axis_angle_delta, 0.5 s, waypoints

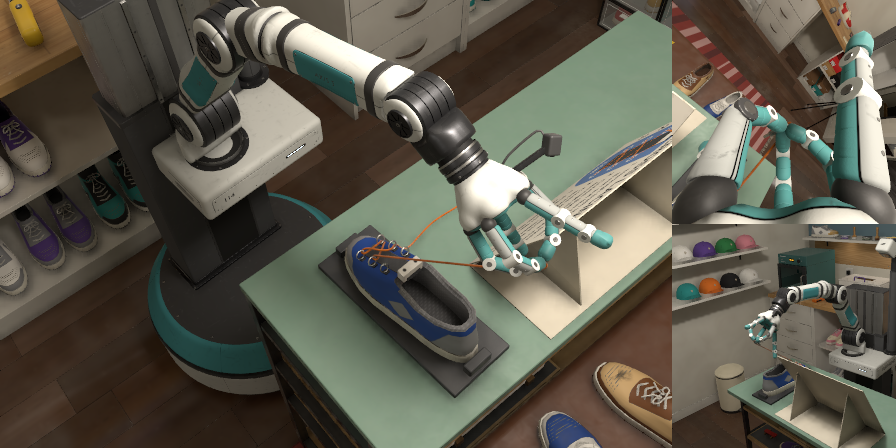R 849 49 319, 83 5 -55, -2 -99 -11, 3, tips 0 -8 133, 98 -32 142, 6 8 134, -8 8 134, -102 -33 138. Base. Camera 1087 -420 1114, -48 33 -81, 66 75 -8

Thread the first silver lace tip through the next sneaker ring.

position: 1.3 0.2 -6.1; rotation: -0.33 -0.92 0.22 0.4; gripper: 0.0; thumb: 0.0 0.3 -0.2; index: 0.6 -0.2 -0.4; middle: -0.3 -0.4 -0.3; ring: 0.4 -0.3 -0.3; little: -0.2 -0.1 -0.1
base: 0.0 0.0 0.0
